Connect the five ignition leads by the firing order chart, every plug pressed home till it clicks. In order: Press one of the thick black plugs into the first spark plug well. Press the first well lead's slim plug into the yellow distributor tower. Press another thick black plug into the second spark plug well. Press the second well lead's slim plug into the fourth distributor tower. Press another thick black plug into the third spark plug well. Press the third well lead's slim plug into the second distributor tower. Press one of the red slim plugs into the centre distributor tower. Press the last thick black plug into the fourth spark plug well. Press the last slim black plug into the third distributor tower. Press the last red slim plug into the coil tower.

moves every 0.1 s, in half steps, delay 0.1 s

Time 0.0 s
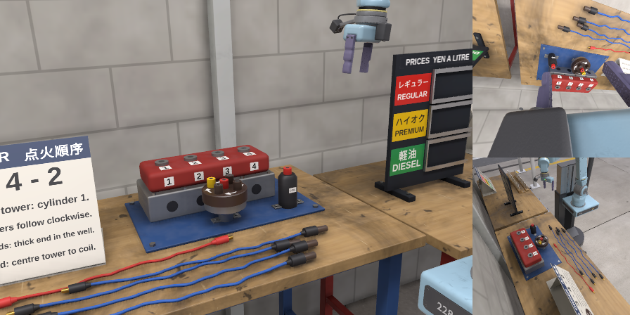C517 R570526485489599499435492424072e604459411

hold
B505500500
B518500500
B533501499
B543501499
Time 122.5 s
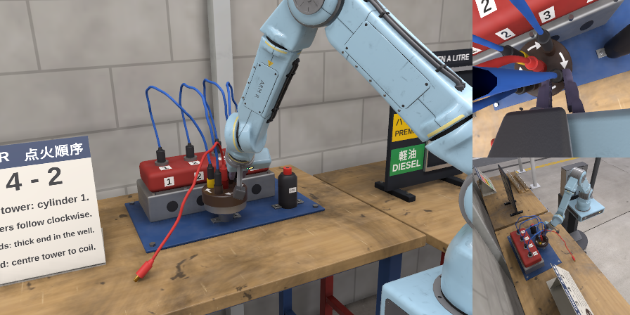C517 R494590499483572567597500525016e537487430

R498502501500500500500
R501502502497500500500
hold
R500502503
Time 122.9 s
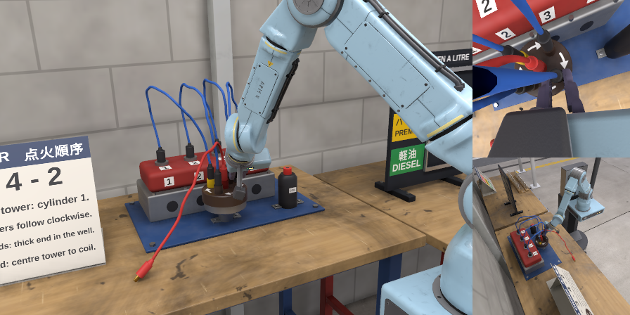C517 R494590499482573567597500526016e537487429

hold
hold
R500500500
hold
hold
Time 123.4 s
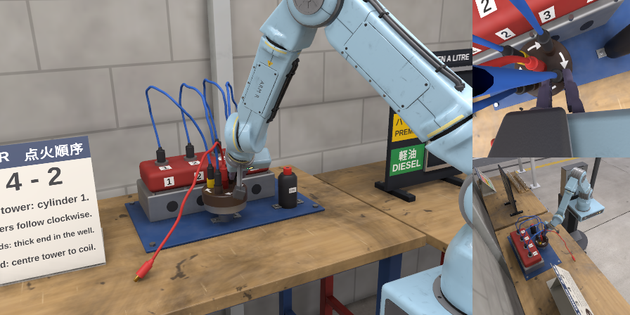C517 R494590499483573566597500525016e537487429

hold
R498500501500500500510
R498500501500500500507
hold
R502494493
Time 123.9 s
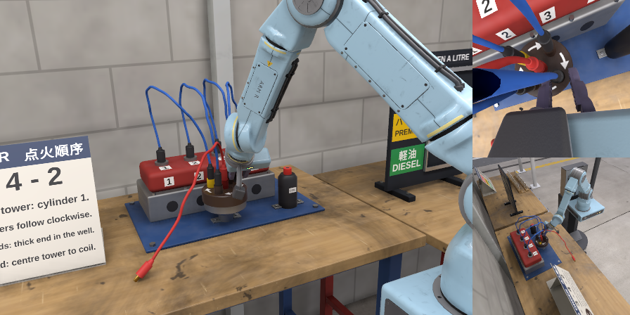C517 R494590499483573566597500525024e536487429

R501484482497500500500
R499478473497502500500
R499478466497504502500
R494482452492508506500
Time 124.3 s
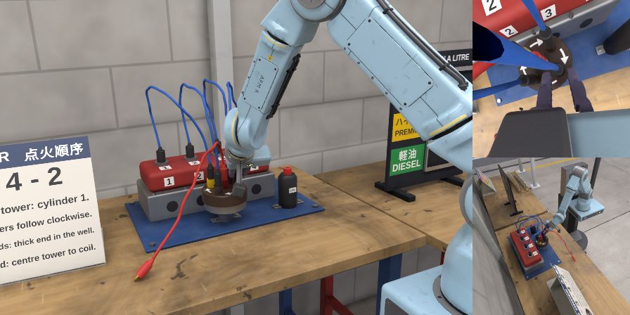C517 R494586495483574566597500524023e538483424

R484488432486514511503
R469500413479522516500e503484468
R458512399473528521500e499492476
R450520395470532523500e494498482
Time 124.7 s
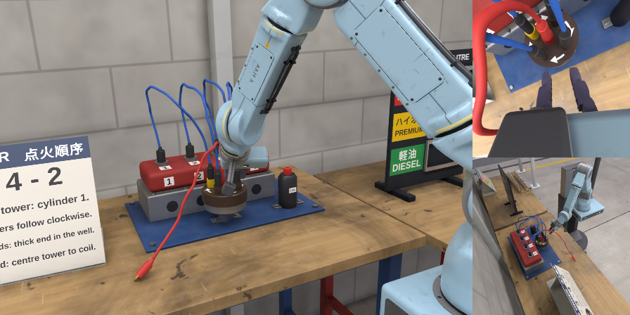C517 R490585479484580558599512511027e538480417

R443524395467534523500
R437526400464534522500
R432524404464534522503
R422524414466536518500
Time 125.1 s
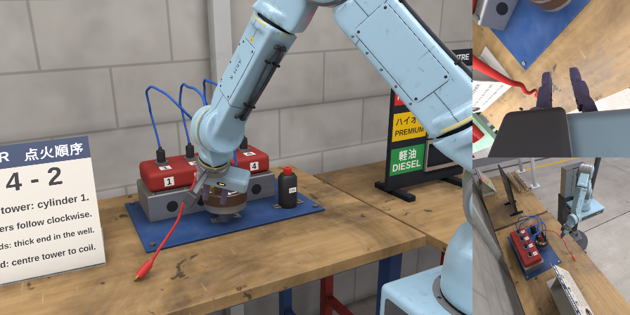C517 R477589456482589541594528481026e535482415

R410526425468534514500
R406532439473530511500e454552525
R403538448479528509500e447566533
R407542457485526507500e447572533
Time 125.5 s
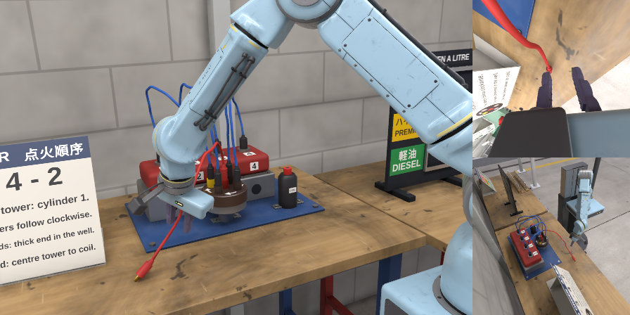C517 R458595440482595525583529452030e525493420

R416542466489522506500e447572520
R434540480494518505500e456564511
R456542495495514504500e468556514
R479536509497508502500e483540518
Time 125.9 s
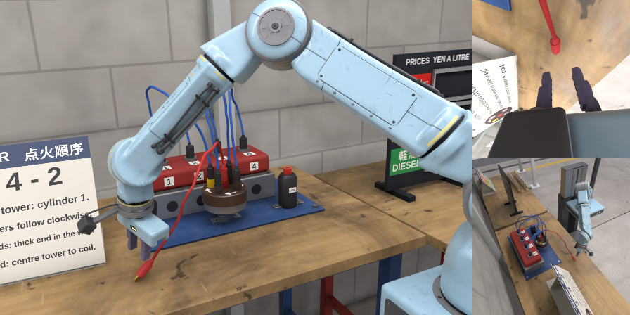C517 R442604433483596521573527437029e515507424

R495524514e494520515
R503512510e499506508
hold
hold
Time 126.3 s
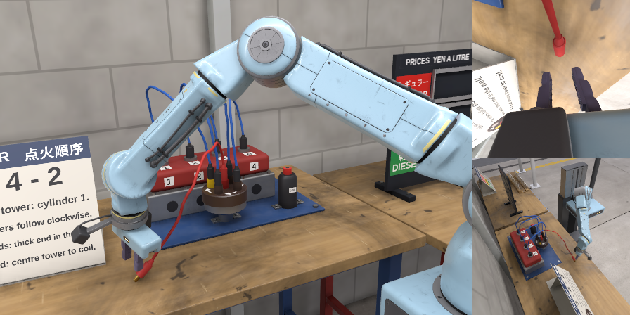C517 R441609435482596520571527435029e514510426

hold
hold
R502506503
R508514507
R512526513502502499500
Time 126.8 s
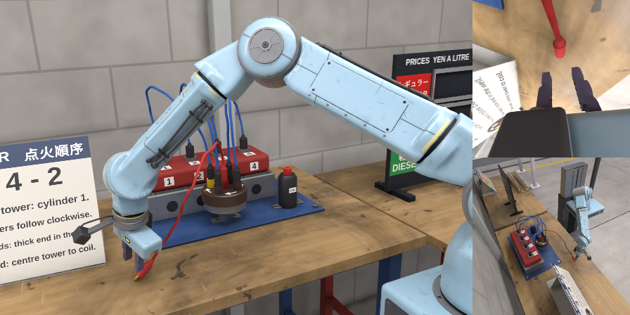C517 R441610436482596520571527435029e514510426

R513532518
R515532519502500499500
R514526522
R511518517
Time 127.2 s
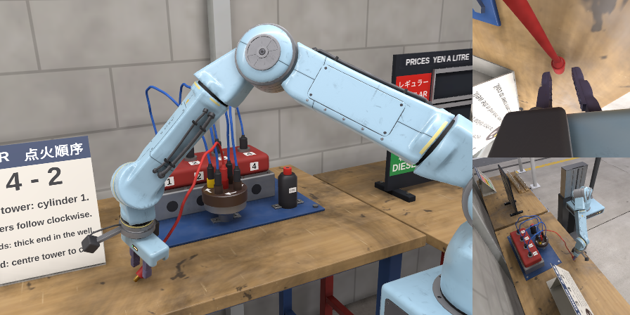C517 R444616440483596522571527435029e514513428

R506512508
R506506501
R505504496
hold
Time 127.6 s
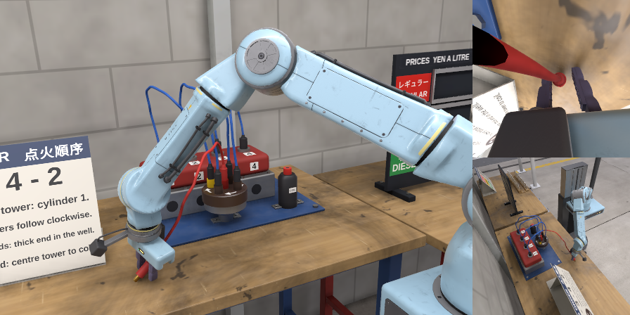C517 R446619442483596522571527435029e514513428

R500500497
R502500499500502500470
hold
hold
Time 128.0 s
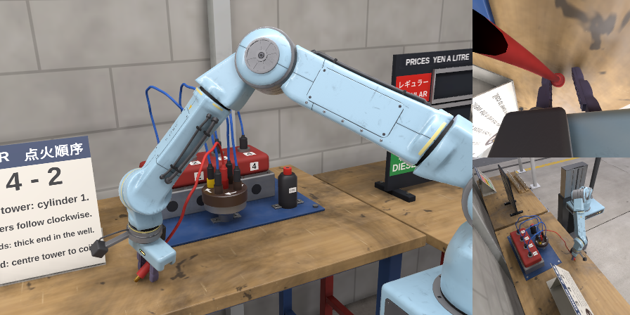C517 R446619441483596522571527435029e514513428

hold
hold
hold
hold
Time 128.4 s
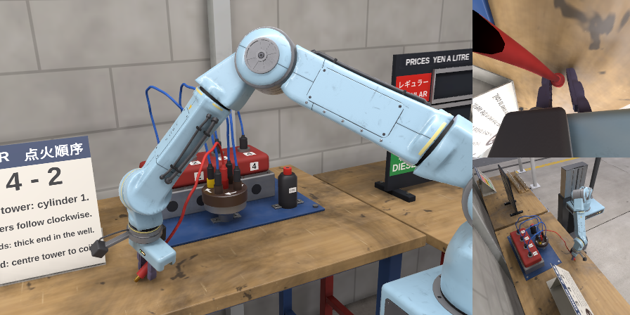C517 R446619441483596522570527434017e514513428

hold
hold
hold
R506482505502498499500
R515466513
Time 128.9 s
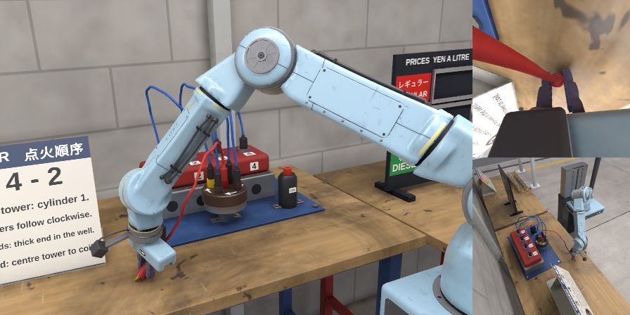C517 R446619441484596522571527435016e514512428

R535454529503498498500
R554454544505498496500
R572452558505496496500
R581456567506494495500
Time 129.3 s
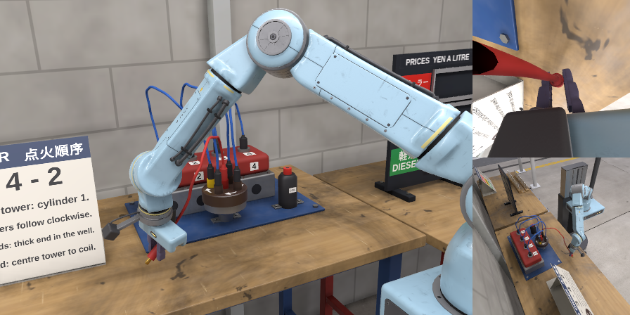C517 R455609449485596525572528437016e524502432

R587458572508494494500
R587462572510496493500
R588464573510496493500
R588468573511494492500
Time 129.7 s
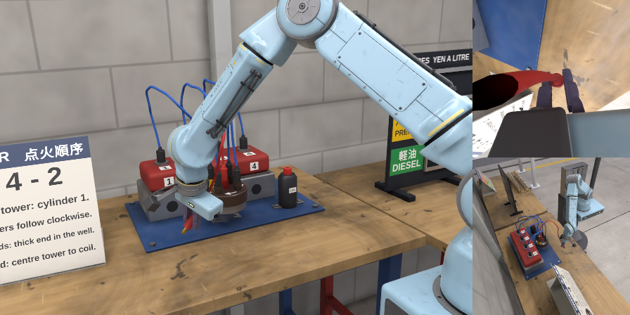C517 R474600465487595530576529442016e537492437

R590468575512494489500
R588468573513494488500
R589468578518494484500
R588470579523492480500
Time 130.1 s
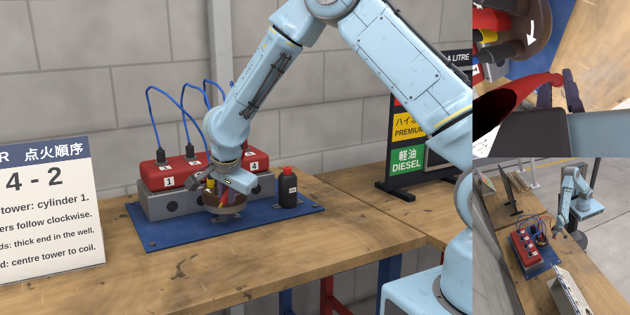C517 R494593481493592539581528449016e548485439

R586470583528486474500
R585468586533480467500
R582466588533476465500
R577466587533476465500
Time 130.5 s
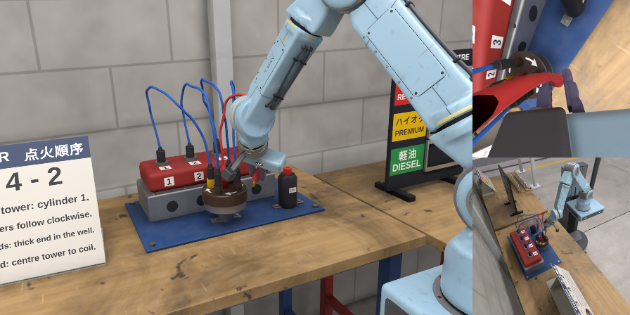C517 R512586500505581558592519465016e552482438

R569472584529476468500
R558480576525478473500e514508522
R545492566518484481500
R530504555512490489500
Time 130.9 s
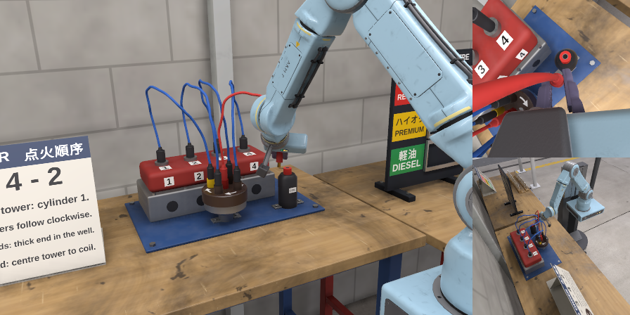C517 R527581518510566574599503484016e554484442

R513512538505496494500
R505512524
R503506510
hold
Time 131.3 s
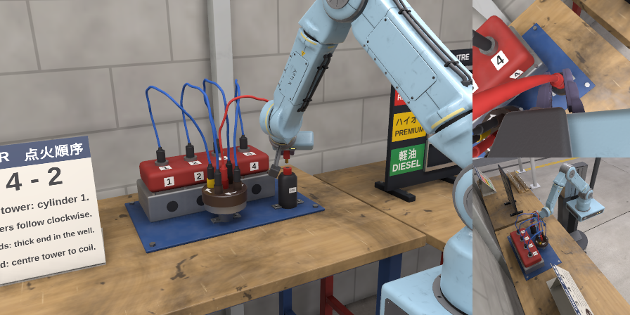C517 R529583525510563577599500487016e554487445

R500500500
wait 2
R499502498
R500504497503500500500
R500506497
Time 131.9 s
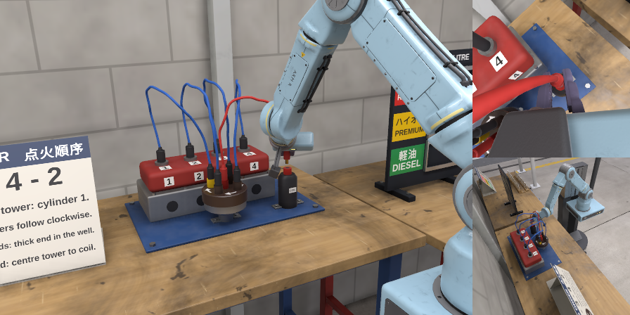C517 R529583525510562577599500487016e554487445

R501506494
R499508496
R500510497
R500510500
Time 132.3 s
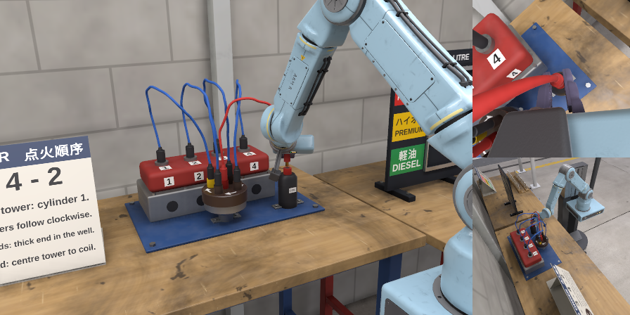C517 R529585524510562578599500487016e553488446

R500510500
R500510500
R500510500
R500512500
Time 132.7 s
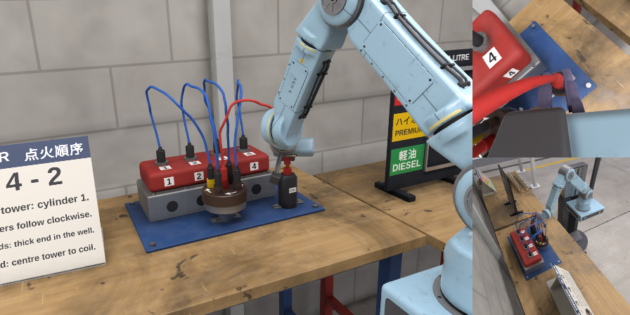C517 R530587524510562578599500487016e552489447

R500514500500500500500
R500516500
R498514501
R498518501
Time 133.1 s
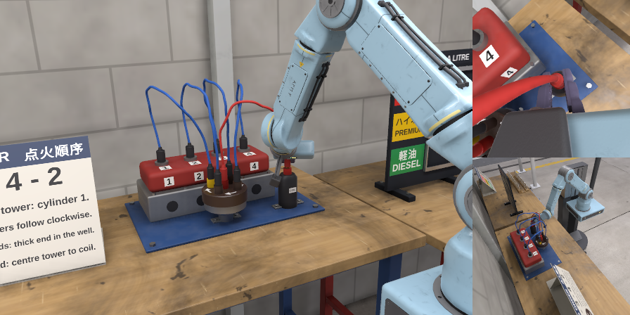C517 R530588524511561578599500487016e552490447

R498520501
R498524501
R500522500
R500526500
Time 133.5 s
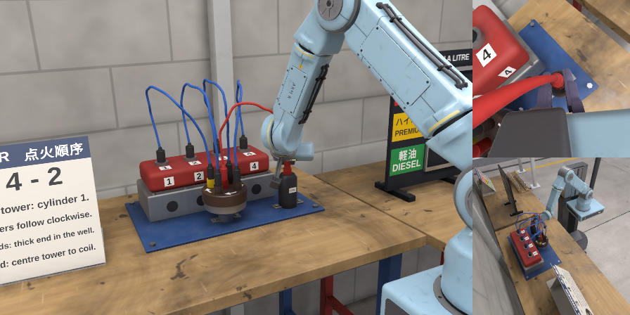C517 R530589524511561579599500487016e551491448

R498502501500500500500
R500502500497500500500
hold
R500502500498500501500
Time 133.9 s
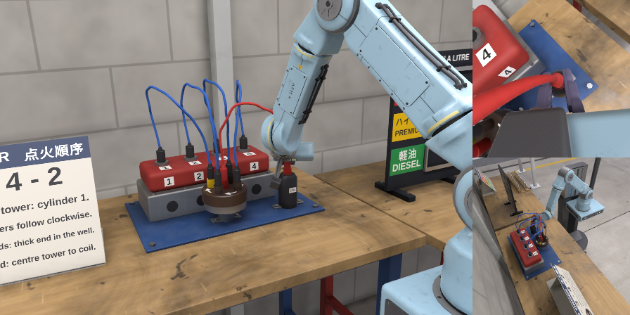C517 R530589524510561579599500487016e551491447

R498502501
hold
R498502501498500501510
R500502500498500501507
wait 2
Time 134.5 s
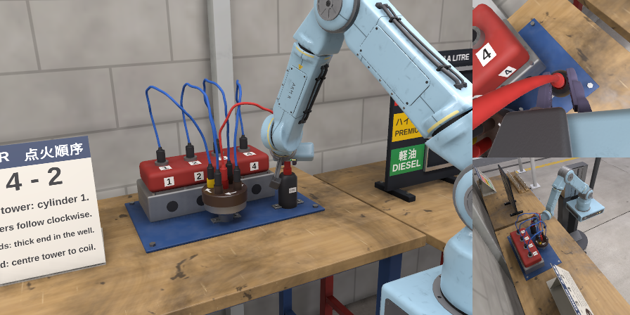C517 R530590524510562578599500487027e551490448

R499498498
R496490488
R492482476500500500504
R493474468498500501500
